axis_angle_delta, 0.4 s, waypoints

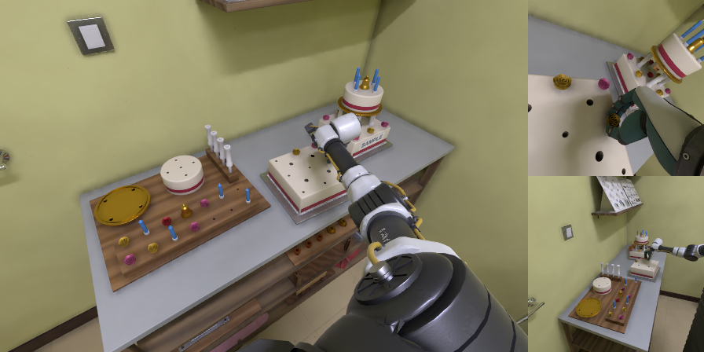R 444 -717 112, 0 0 -100, 60 -80 1, 19, tips 15 28 125, 24 61 126, 6 63 125, -10 43 56, -22 42 51. Base. Head -41 44. Camera 53 -60 717, 54 -47 -70, -66 -76 0

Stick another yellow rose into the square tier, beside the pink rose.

position: 0.0 0.0 -0.2; rotation: 0.78 0.60 -0.16 0.1; gripper: 2.7; thumb: 0.0 -0.5 0.0; index: 0.0 0.5 0.0; middle: 0.0 0.5 0.0; ring: 0.0 0.0 0.0; little: 0.0 0.0 0.0
base: 0.0 0.0 0.0
head: 0.1 0.0
